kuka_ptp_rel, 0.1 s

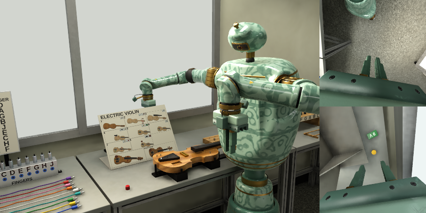R joints 109 107 -112 87 -121 99 -51, 250 -655 167, -2 5 -100, 3 -100 -5, 46. L joints 104 63 -87 114 140 -122 98, 419 299 314, 0 0 -100, -7 100 0, 13. Torso joints 369. Base. Camera 1045 1028 684, -45 -86 -23, -88 47 -3

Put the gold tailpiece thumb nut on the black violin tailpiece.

R: PTP_REL {A1 1.04, A2 -1.49, A3 -5.01, A4 -2.49, A5 3.52, A6 -4.56, A7 0.59}
L: PTP_REL {A1 0.07, A2 0.00, A3 -0.02, A4 -0.01, A5 0.05, A6 -0.03, A7 0.01}
